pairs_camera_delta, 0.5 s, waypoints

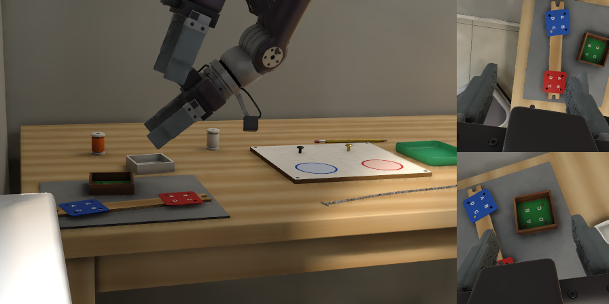R -119 -33 1112, -79 62 2, -16 -24 96, 86. L -80 -115 935, -39 91 13, -25 -24 94, 79. Camera 335, 3 -97 -24

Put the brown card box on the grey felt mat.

R: position x=+15 y=-35 z=-7 rotation rx=-0.1 ry=-0.2 rz=+0.0 | L: position x=-1 y=+0 z=+0 rotation rx=-0.1 ry=-0.6 rz=-0.2
